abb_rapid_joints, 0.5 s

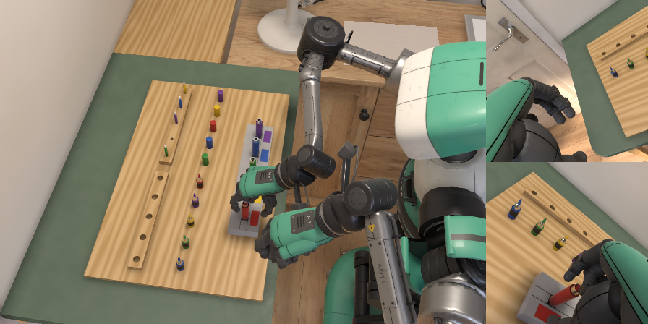R joints 115 18 -93 117 -124 92 -82, 470 60 88, 11 0 -99, 99 1 11, 29, tips 15 16 125, 15 77 126, 6 43 72, -10 40 66, -21 39 60. L joints 135 77 -69 132 97 -106 63, 378 248 280, 0 -1 -100, -99 -15 0, 42, tips 15 -18 124, 23 -75 125, 6 -75 125, -10 -40 66, -21 -39 59. Torso joints 151. Base. Camera 387 698 1121, 9 -59 -80, -99 -15 0
T_ROB_R: MoveAbsJ [114.9,18.4,-92.9,116.7,-123.6,91.8,-81.8], vmax, fine, tool0;
T_ROB_R: g_MoveTo 29.1;
T_ROB_R: Set_thumb [14.9,16.1,124.6];
T_ROB_R: Set_index [15.3,76.9,125.5];
T_ROB_R: Set_middle [6.4,43.4,72.3];
T_ROB_R: Set_ring [-9.7,40.4,66.3];
T_ROB_R: Set_little [-21.4,39.2,59.7];
T_ROB_L: MoveAbsJ [135.4,76.6,-69.4,131.9,96.8,-106.0,62.5], vmax, fine, tool0;
T_ROB_L: g_MoveTo 41.8;
T_ROB_L: Set_thumb [15.1,-18.1,124.3];
T_ROB_L: Set_index [23.4,-74.8,125.5];
T_ROB_L: Set_middle [6.3,-75.0,125.2];
T_ROB_L: Set_ring [-10.3,-40.3,66.3];
T_ROB_L: Set_little [-21.3,-39.5,59.1];
Set_torso [150.5];
Set_base [0.0,0.0,0.0];

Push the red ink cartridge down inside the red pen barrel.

T_ROB_R: MoveAbsJ [117.7,20.6,-88.9,115.9,-117.8,93.1,-85.9], vmax, fine, tool0;
T_ROB_R: g_MoveTo 14.1;
T_ROB_R: Set_thumb [14.9,26.5,123.7];
T_ROB_R: Set_index [15.3,66.6,124.6];
T_ROB_R: Set_middle [6.4,43.6,69.3];
T_ROB_R: Set_ring [-9.7,40.4,62.5];
T_ROB_R: Set_little [-20.4,39.2,56.4];
T_ROB_L: MoveAbsJ [135.6,76.4,-69.3,131.8,96.8,-106.2,62.6], vmax, fine, tool0;
T_ROB_L: Set_thumb [15.2,-17.3,123.9];
T_ROB_L: Set_index [23.4,-74.9,125.4];
T_ROB_L: Set_middle [6.2,-75.0,125.1];
T_ROB_L: Set_ring [-10.3,-40.3,66.4];
T_ROB_L: Set_little [-21.0,-39.5,59.1];
